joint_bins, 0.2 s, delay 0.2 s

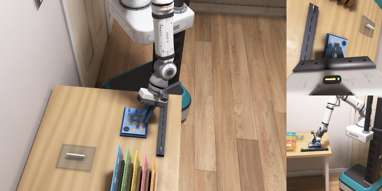R joints -73 52 108 -101 28 -87, 327 527 59, 55 23 -81, 83 -31 47, 12. Torso joints 541. Base. Camera 699 1153 1123, -32 -54 -78, -86 51 0

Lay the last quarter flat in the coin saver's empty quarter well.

129 131 125 83 127 189 29 128 128 128 128
